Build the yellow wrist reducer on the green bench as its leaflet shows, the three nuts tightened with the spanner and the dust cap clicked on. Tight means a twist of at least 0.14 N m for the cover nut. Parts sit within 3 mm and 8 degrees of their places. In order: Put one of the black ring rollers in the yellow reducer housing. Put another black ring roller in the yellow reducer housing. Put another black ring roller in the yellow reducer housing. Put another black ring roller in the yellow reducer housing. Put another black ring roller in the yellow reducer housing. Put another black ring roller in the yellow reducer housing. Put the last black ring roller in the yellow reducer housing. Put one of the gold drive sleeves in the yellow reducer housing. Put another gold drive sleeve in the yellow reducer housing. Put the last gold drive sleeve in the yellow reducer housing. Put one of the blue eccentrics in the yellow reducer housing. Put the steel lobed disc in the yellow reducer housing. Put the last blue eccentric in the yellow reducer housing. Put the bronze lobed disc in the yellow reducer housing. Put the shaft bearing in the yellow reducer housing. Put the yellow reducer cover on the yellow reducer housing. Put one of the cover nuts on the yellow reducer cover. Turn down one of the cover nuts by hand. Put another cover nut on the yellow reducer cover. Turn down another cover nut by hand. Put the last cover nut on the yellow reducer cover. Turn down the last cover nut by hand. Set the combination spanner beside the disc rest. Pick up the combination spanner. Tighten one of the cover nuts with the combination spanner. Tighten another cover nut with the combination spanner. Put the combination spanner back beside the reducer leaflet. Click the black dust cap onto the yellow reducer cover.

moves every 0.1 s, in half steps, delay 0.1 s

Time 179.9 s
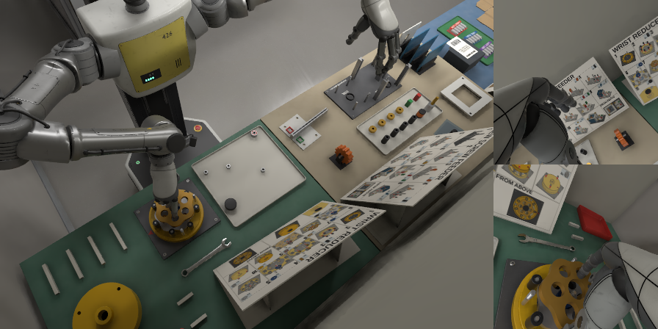C562 R451736345499600500507500400052t511505634i517598635m507548568r489547561e383639339 L578658418500600500440500580104t509510633i525388635m507387635r489387631e565660511

Rt511547491
Rt511547491
Rt511547491
Rt511547491
R497498501t511547491
R496502502498502499500t511547491
R496506502t511547491
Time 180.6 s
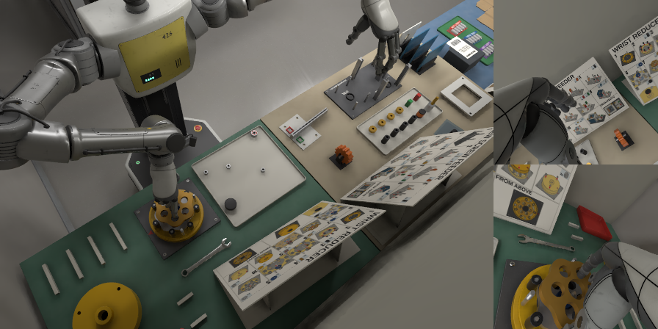C562 R451736345500600499507499400052t511505634i517598635m507548568r489547561e383639339 L578658418500600500440500580104t509510633i525388635m507387635r489387631e565660511

R498506503t511547491
R498506503498502499500t511547491
R496508502t511547491
R496508502499502502500t511547491
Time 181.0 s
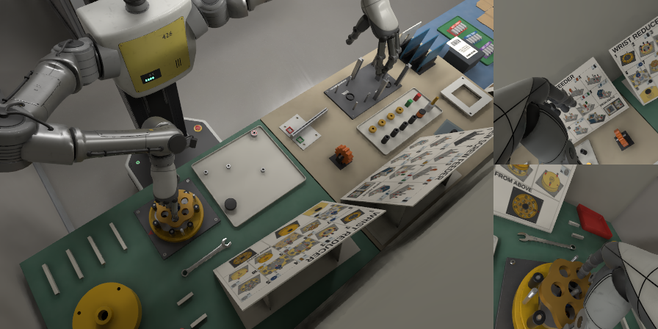C562 R451738345500600499506499400052t511505634i517598635m507548568r489547561e385641338 L578658418500600500440500580104t509510633i525388635m507387635r489387631e565660511

R497506501t511547491
R499506502t511547491
R497506501498500499500t511547491
R497506501t511547491
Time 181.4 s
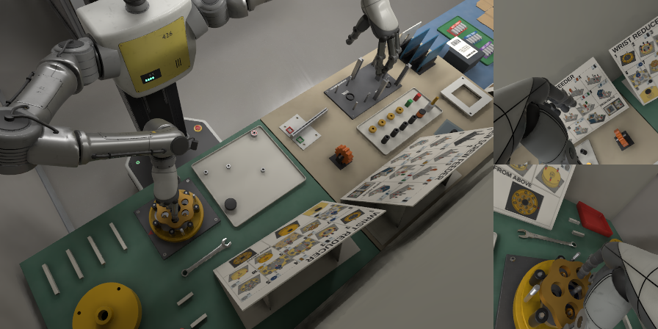C562 R451741345499600499505499400052t511505634i517598635m507548568r489547561e386642338 L578658418500600500440500580104t509510633i525388635m507387635r489387631e565660510

R497506501t511547491
R497508501t511547491
R497508501t511547491
R499506502t511547491
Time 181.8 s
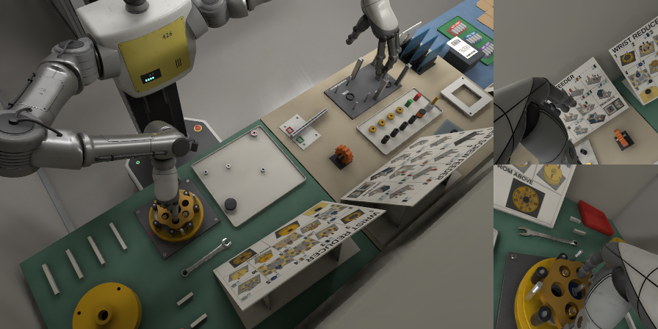C562 R451743345500600498505498400052t511505634i517598635m507548568r489547561e387644337 L578658418500600500440500580104t509510633i525388635m507387635r489387631e565660511

R498506503t511547491
R496504502t512547491
Rt512547491
Rt512547491
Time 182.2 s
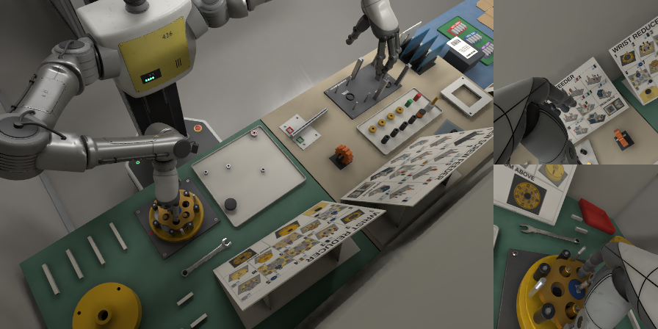C562 R451746345500600498505498400052t511505634i517598635m507548568r489547561e389645337 L578658418500600500440500580104t509510633i525388635m507387635r489387631e565660511

Rt512547491
Rt512547491
R499498502500500500500t506524499i500472498
Rt500499500i500499500
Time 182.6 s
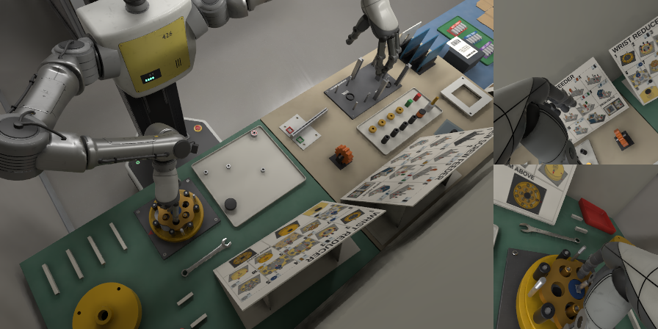C562 R451746345500600498505498400052t511505634i517598635m507548568r489547561e389646337 L578658418500600500440500580104t509510633i525388635m507387635r489387631e565660511

Ri500501500
Ri501501500
Rt500501500i500501500
Ri500501500
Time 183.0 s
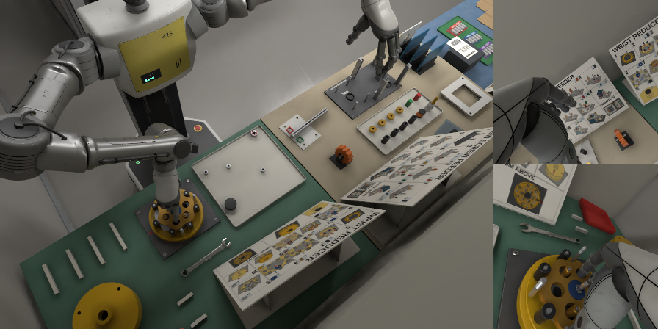C562 R451746345500600498505498400056t511502634i517600635m507548568r489547561e389646337 L578658418500600500440500580104t509510633i525388635m507387635r489387631e565660511

Rt499496500i500504500m500500501
Rm500499506r500498505
Ri500502501r500499506
Rt500500499i500499501m500500507r500499506
R497488501t500501500i500498500m500500506r500499505
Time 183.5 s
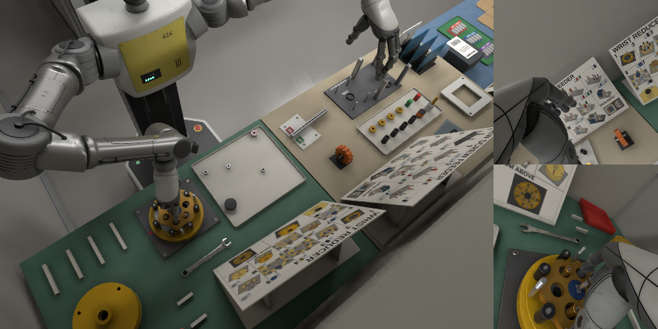C562 R451746345500600498505498400061t510498634i517604635m507547574r489545566e389645337 L578658418500600500440500580104t509510633i525388635m507387635r489387631e565660510

R497468501m500500505r500498504
R503446507r500499503e486464515
R511426516e494454522
R518432525500492500500t500503500i499496500m500500501r500500501
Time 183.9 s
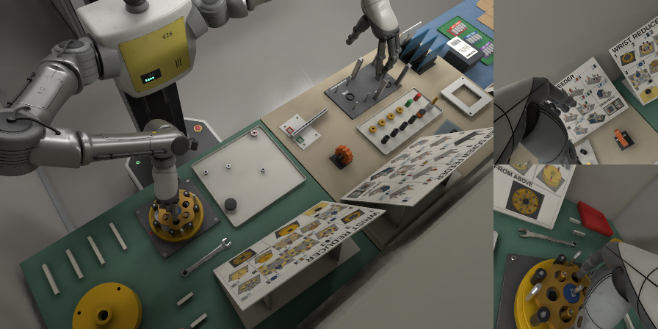C562 R451738346500600498505498400059t510499634i517602635m507547579r489543571e386639340 L578658418500600500440500580104t509510633i525388635m507387635r489387631e565660510

R519460526500476500500t501506500i500492500
R524488531500466500500t502509500i500490500
R531498537500462500500t502510500i500489500
R538498546502462501500t502510500i500489500
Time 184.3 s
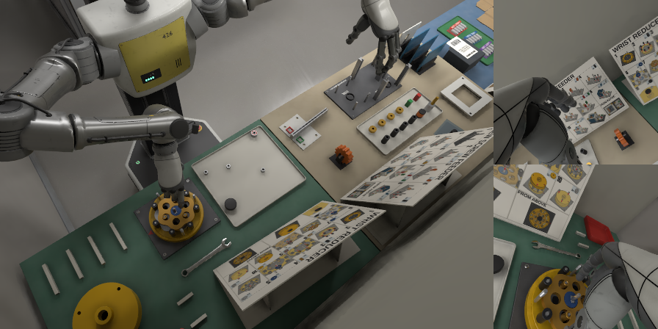C562 R456731351500600498519498402050t511505634i516594635m507547580r489543571e386636341 L578658418500600500440500580104t509510633i525388635m507387635r489387631e565660510

R540498550503462499500t502510500i500489500
R540498550501462498500t502510500i500490500
R538498549501460498500t501508500i500495500e526496507
R537500551501460498500t501507500i500496500
